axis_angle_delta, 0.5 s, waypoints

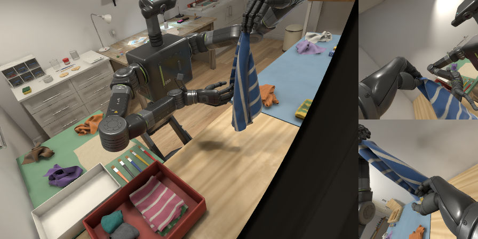R 381 41 1141, 14 99 0, 99 -14 0, 26, tips 15 27 124, 21 67 126, 4 68 125, -13 68 121, -28 69 109. L 452 49 1377, -27 -58 -76, 33 69 -65, 0, tips 12 -41 125, 19 -51 126, 4 -50 127, -12 -47 122, -27 -49 109. Base. Camera 841 -563 1619, -63 44 -64, 68 72 -17

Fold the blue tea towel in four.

right position: 0.4 0.0 0.0; gripper: 1.4; thumb: 0.0 0.6 0.0; index: 0.0 -0.7 0.0; middle: 0.0 -0.7 0.0; ring: 0.0 -0.9 0.0; little: 0.0 -0.9 0.0
left position: 0.0 0.0 0.0; gripper: 0.0; thumb: 0.5 -2.4 -1.0; index: 0.0 1.4 -0.6; middle: 0.1 0.9 -0.5; ring: 0.0 0.0 0.0; little: 0.0 0.0 0.0
base: 0.0 0.0 0.0
